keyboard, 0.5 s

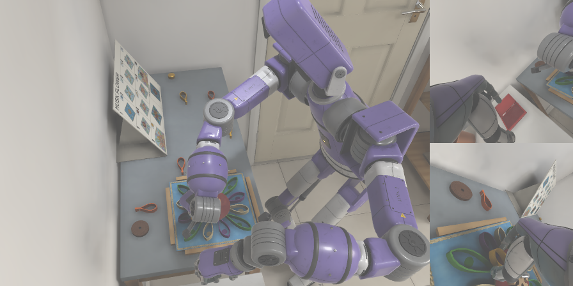R -66 1067 672, 21 96 19, -64 -1 77, 21, tips 15 22 124, 15 72 125, 6 44 68, -10 41 60. L -3 885 388, -1 100 -1, 100 1 -8, 41, tips 15 -8 124, 15 -85 125, 6 -43 74, -10 -41 66. Base. Camera 1106, 0 74 68, 100 1 0

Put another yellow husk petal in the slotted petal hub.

R> a1 r23 w2 middle 0 0 4 ring 0 0 4 L> x1
